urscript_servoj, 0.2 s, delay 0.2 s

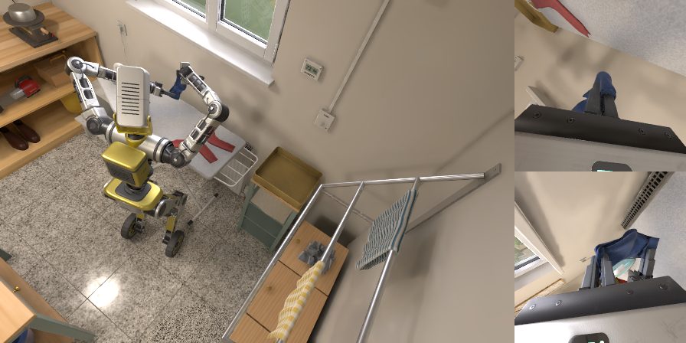R joints 143 25 -115 95 -72 41 131, 520 9 1189, 65 48 -58, -52 -27 -81, 6. L joints -40 136 37 120 59 1 81, 486 69 1033, 53 -73 -44, 62 68 -38, 4. Torso joints 330. Base. Camera -681 -676 2195, 60 6 -80, 33 -93 18
servoj([2.4981, 0.4326, -2.0070, 1.6593, -1.2524, 0.7104, 2.2872]) # right
rq_move(240) # right
servoj([-0.6915, 2.3805, 0.6385, 2.0889, 1.0306, 0.0162, 1.4215]) # left
rq_move(246) # left
set_torso([0.330])
set_base([0.000, 0.000, 0.0000])

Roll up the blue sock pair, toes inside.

servoj([2.4831, 0.4376, -2.0131, 1.6743, -1.2612, 0.6802, 2.3142]) # right
rq_move(255) # right
servoj([-0.6918, 2.3807, 0.6365, 2.0903, 1.2455, 0.0178, 1.6296]) # left
rq_move(255) # left
